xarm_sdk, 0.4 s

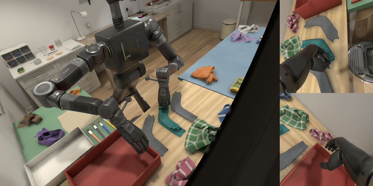R 461 -360 972, 0 0 -100, 98 17 0, 55, tips 15 12 124, 21 82 125, 4 82 125, -12 83 121, -28 85 110. L 290 -7 847, -18 26 -95, -53 79 31, 0, tips 16 -43 122, 21 -59 124, 4 -54 124, -12 -53 122, -28 -55 109. Base. Camera 843 -561 1619, -63 44 -64, 68 72 -17
right.set_servo_cartesian([460.8, -360.4, 972.0, 179.8, 0.0, 100.0])
right.set_gripper_position(491)
right.move_thumb(14.5, 11.7, 124.1)
right.move_index(21.0, 82.1, 125.2)
right.move_middle(3.9, 82.2, 125.1)
right.move_ring(-12.4, 82.7, 121.5)
right.move_little(-27.6, 85.0, 109.6)
left.set_servo_cartesian([290.5, -7.2, 847.1, 161.8, 0.0, -146.0])
left.set_gripper_position(0)
left.move_thumb(16.0, -42.6, 121.8)
left.move_index(21.1, -58.6, 124.3)
left.move_middle(3.8, -54.3, 124.1)
left.move_ring(-12.3, -53.5, 121.7)
left.move_little(-27.5, -55.5, 109.1)
base.move(0.0, 0.0, 0.0)

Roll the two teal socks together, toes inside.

right.set_servo_cartesian([460.8, -360.6, 971.8, 179.8, 0.0, 100.0])
right.set_gripper_position(489)
right.move_thumb(14.6, 11.5, 124.0)
right.move_index(21.0, 82.2, 125.2)
right.move_middle(3.9, 82.4, 125.1)
right.move_ring(-12.4, 82.4, 121.5)
right.move_little(-27.5, 85.0, 109.6)
left.set_servo_cartesian([293.4, -12.8, 848.0, 155.7, -0.2, -146.0])
left.move_thumb(16.6, -48.6, 119.9)
left.move_index(20.7, -55.3, 123.1)
left.move_middle(3.9, -52.2, 123.3)
base.move(0.1, -0.1, 0.0)
